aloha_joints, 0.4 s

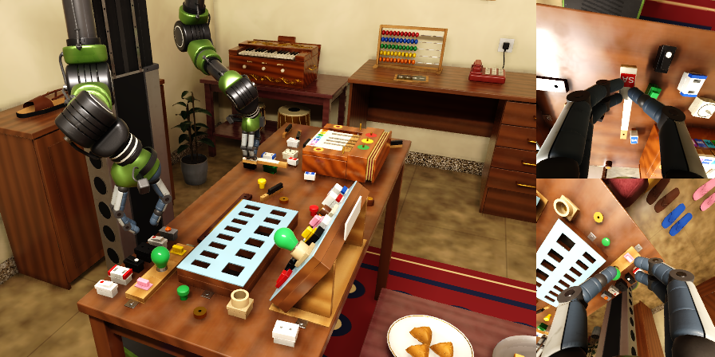R joints 36 5 97 41 -106 89, 443 -398 1019, 0 0 -100, -42 -91 0, 24, tips 0 -21 145, 12 20 147, -12 20 147. L joints -21 -27 103 -32 -100 -54, 236 223 887, 0 0 -100, -24 97 0, 6, tips 0 12 146, 12 -11 147, -12 -11 147. Torso joints 839. Base. Camera 1099 -889 1511, -52 72 -45, 81 58 0
[-0.366, -0.479, 1.803, -0.562, -1.737, -0.936, 0.05, 0.000, 0.012, 0.146, 0.012, -0.011, 0.147, -0.012, -0.011, 0.147, 0.627, 0.080, 1.697, 0.715, -1.850, 1.561, 0.19, 0.000, -0.021, 0.145, 0.012, 0.020, 0.147, -0.012, 0.020, 0.147, 0.839, 0.000, 0.000, 0.000]

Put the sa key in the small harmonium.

[-0.372, -0.535, 2.145, -0.610, -1.920, -1.099, 0.00, 0.000, 0.003, 0.142, 0.012, -0.004, 0.144, -0.012, -0.004, 0.144, 0.627, 0.080, 1.697, 0.715, -1.850, 1.561, 0.19, 0.000, -0.021, 0.145, 0.012, 0.020, 0.147, -0.012, 0.020, 0.147, 0.839, 0.000, 0.000, 0.000]
